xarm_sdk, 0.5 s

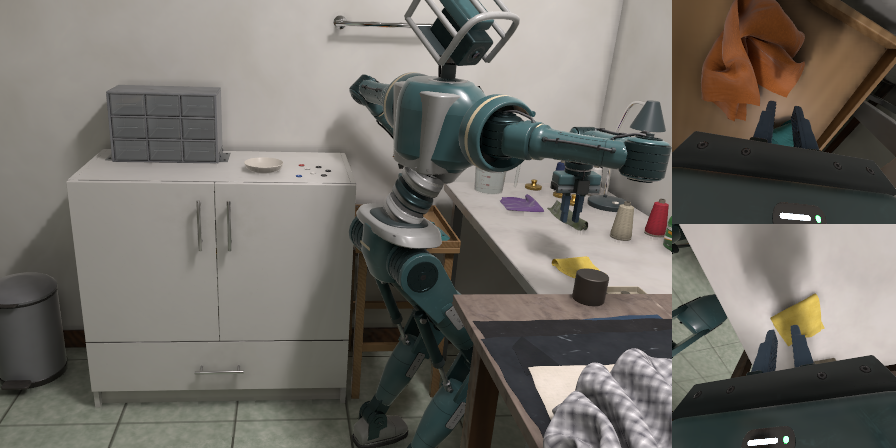R 304 -220 891, 1 -1 -100, 95 -30 1, 20. L 249 515 689, 1 0 -100, 99 -13 1, 23. Base. Camera -842 -1400 1416, 36 87 -35, 93 -37 4
right.set_servo_cartesian([304.0, -220.4, 891.0, 179.5, 0.1, 72.7])
right.set_gripper_position(158)
left.set_servo_cartesian([249.1, 515.0, 689.2, 179.5, 0.1, 82.4])
left.set_gripper_position(179)
base.move(0.0, 0.0, 0.0)

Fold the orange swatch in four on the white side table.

right.set_servo_cartesian([304.0, -220.4, 891.2, 179.5, 0.2, 72.7])
left.set_servo_cartesian([250.0, 523.4, 679.2, 179.4, -0.1, 82.4])
base.move(-0.1, 0.0, 0.0)
